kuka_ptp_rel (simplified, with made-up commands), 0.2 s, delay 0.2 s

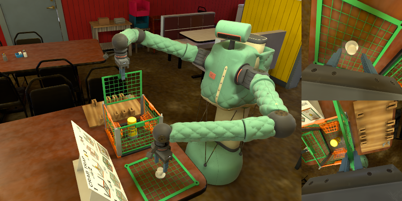R joints 113 33 -93 86 -72 100 -118, 841 -133 355, 0 0 -100, -15 -99 0, 13. L joints 99 47 -104 87 -84 82 -140, 885 327 70, 0 0 -100, 2 -100 0, 60. Torso joints 501. Camera 1337 916 903, -47 -71 -53, -84 55 0

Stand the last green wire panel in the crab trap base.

R: PTP_REL {A1 -2.29, A2 0.72, A3 -0.91, A4 1.83, A5 -1.82, A6 -2.52, A7 0.62}
R: GRIP(0.0)
